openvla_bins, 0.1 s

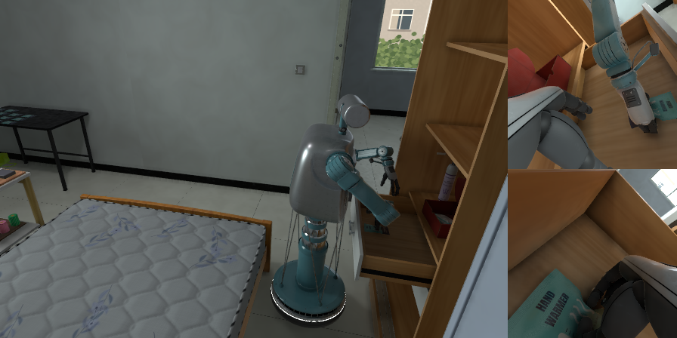R 715 341 1891, -3 93 37, 30 -34 89, 11, tips 16 20 107, 20 49 107, 6 44 74. L 780 118 1884, -2 90 43, -26 -42 87, 96, tips 15 12 123, 21 -106 124, 4 -106 125. Base. Camera 1118, 1 -90 -44

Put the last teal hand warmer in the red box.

128 127 127 128 128 128 9 128 128 128 128 128 128 128 128 128 128 128 128 128 128 128 255 128 128 128 128 128 128 128 128 128 128 128 128
